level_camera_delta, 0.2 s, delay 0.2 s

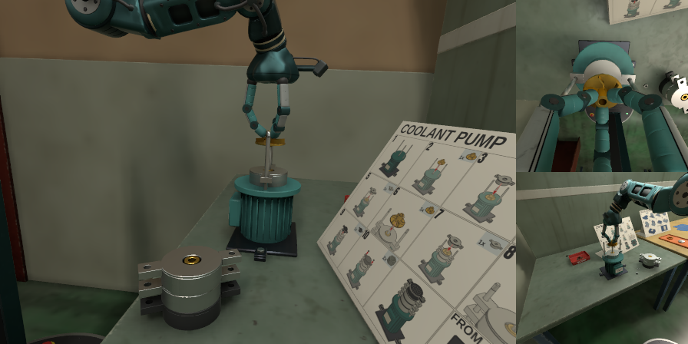R 28 53 595, 2 100 2, -58 3 -82, 14, tips 0 -15 152, 14 8 152, -13 7 152. Base. Camera 287, 1 23 97, 100 -5 0

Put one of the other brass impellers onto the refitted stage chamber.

R500504500500500500486t500512494i487493493m516494491 B500500500
